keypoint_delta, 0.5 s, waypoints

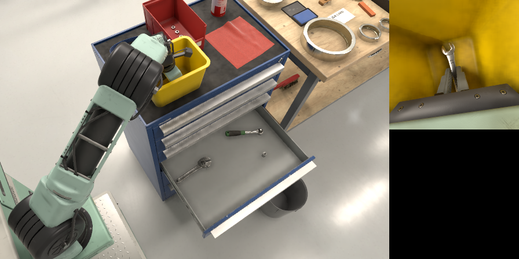R -40 872 683, 24 96 16, 55 0 -83, 13. Camera 1853, 3 88 48, 100 -3 0

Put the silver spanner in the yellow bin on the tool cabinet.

R500499500484501524516501476
